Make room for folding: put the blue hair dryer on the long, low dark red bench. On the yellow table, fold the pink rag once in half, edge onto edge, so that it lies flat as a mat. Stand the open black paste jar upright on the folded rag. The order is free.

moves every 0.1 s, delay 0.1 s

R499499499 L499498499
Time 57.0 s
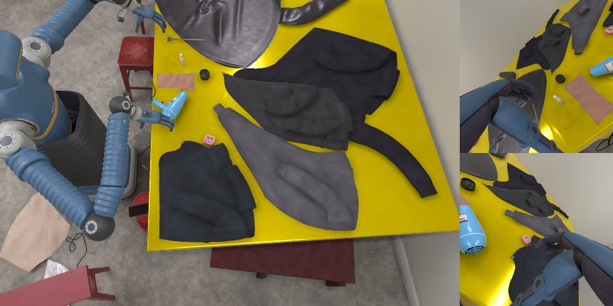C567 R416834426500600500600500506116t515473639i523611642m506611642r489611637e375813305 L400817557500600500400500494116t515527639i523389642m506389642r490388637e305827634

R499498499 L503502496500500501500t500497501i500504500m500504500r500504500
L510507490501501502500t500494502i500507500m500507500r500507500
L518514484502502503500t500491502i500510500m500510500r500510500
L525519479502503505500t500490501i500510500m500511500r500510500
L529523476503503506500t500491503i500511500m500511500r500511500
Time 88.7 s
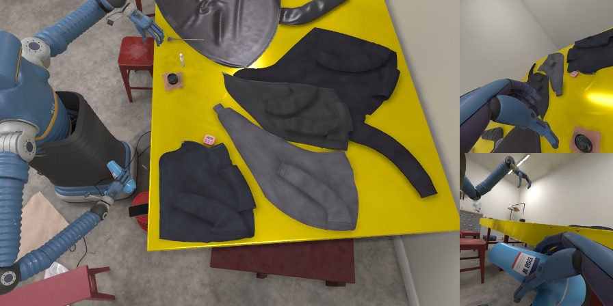C567 R351916392497561579572446544075t514494642i522582642m505585643r489586638e287822259 L408803526521597488413524544078t515505642i523413642m506412642r489412638e325833625

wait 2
R499498501
R499498502
hold
R499497501
Rt502524504r501495499
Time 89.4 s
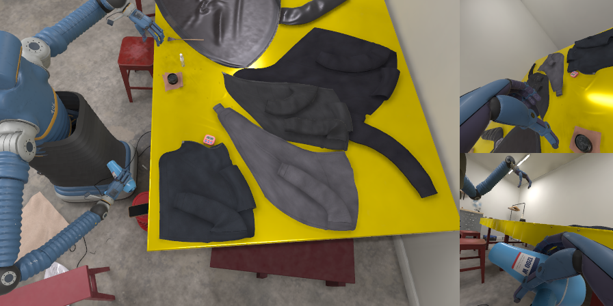C567 R351916392497561579572447544075t514494642i522582642m505585643r489586638e287823259 L408803526521597488413524544078t515505642i523413642m506412642r489412638e325833625

hold
R499499500 L499500501
R498503500e501506500 L499504501e501508499
R498510500e502511500 L500511501e504516498
R498517500e503517500 L500519500e506524498
R499521500e504522500 L500524500e506528499
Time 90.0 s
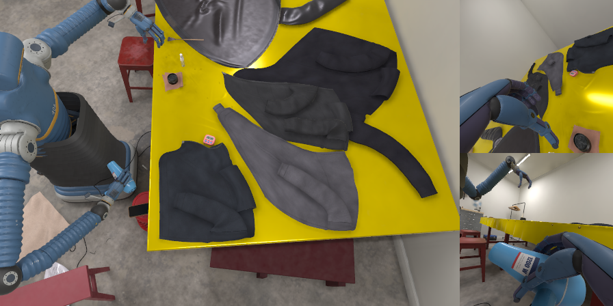C567 R351920392497561579572447544075t515494642i522582642m505585643r489586638e288825259 L408808526521597488413524544078t515505642i523413642m506412642r489412638e325836625

R499525500499500501500e504525500 L500527501500500500500e505531500
R499525501e505526500 L499527501e505531500
R499521501500500500500e506522500 L499523501e507528499
R499520500e506520500 L499521501500500500500e507528499
R499518499e506518500 L499518501e508525499
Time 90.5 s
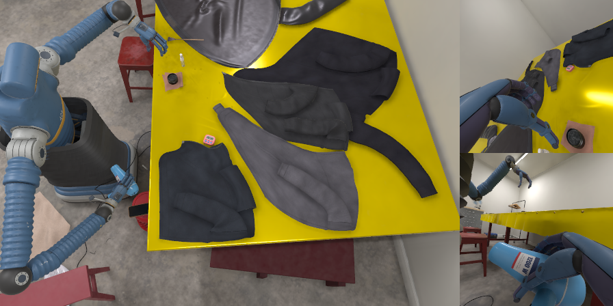C567 R350935392496562579573448544075t515494642i522582642m505585643r489586638e291839259 L408824526521597488413524544078t515505642i523413642m506412642r489412638e328855625

R499518500e506519500 L499519501e508526499
R499520500e507520500 L498521501e507527500
R500520500e508520500 L498521500e508527499
R500518500e508518500 L498519500e509526499
R500516501e508517500 L499517501e509525499
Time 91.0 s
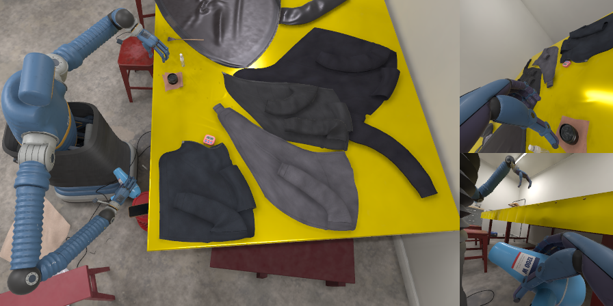C567 R351946392496561579573448544075t515494642i522582642m505585643r489586638e293847259 L408835526521597488413524544078t515505642i523413642m506412642r489412638e331866625

R500516501e508516500 L498516501e509524500
R501513500500500499500e510513500 L497512501e512523499
R501507500t501523504i499484498e510506500 L497506501e512518498
R500500500500500499500 L497499500500500499500
hold
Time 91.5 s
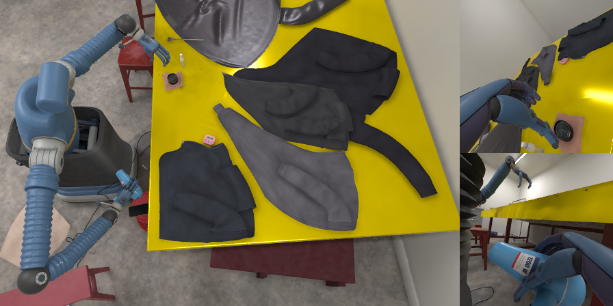C567 R351953393497561579572447544075t515494642i522582643m505585643r489586638e299853259 L408841526521597488413524544078t515505642i523413642m506412642r489412638e337878625

R499498500
hold
L501501501
hold
R499498500
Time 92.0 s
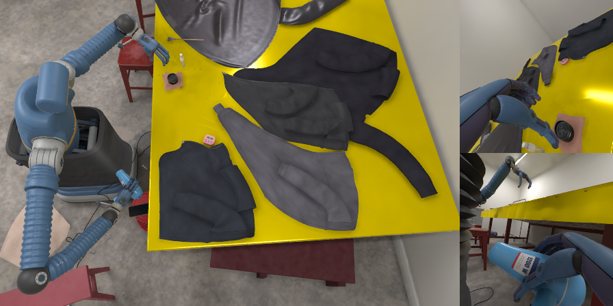C567 R351953393497561579572446544074t515494642i522582643m505585643r489586638e299853259 L408841526521597488413524544078t515505642i523413642m506412642r489412638e337877625

R499498499
R500501490497499499500
R501506479495498498500
R504510467492498496500
R507513459490497495500
